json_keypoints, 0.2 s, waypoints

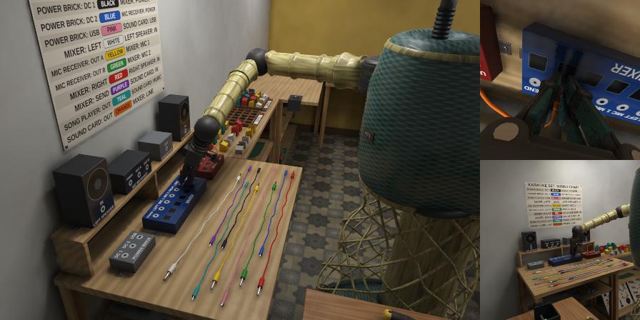R 751 -265 75, 34 -17 -92, 40 91 -2, 10. Base. Camera 741 908 762, -14 -87 -46, -99 15 2
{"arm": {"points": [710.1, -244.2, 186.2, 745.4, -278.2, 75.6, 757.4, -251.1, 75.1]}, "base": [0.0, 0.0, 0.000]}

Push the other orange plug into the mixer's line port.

{"arm": {"points": [710.3, -244.8, 186.8, 743.4, -283.7, 76.3, 759.8, -246.5, 75.6]}}
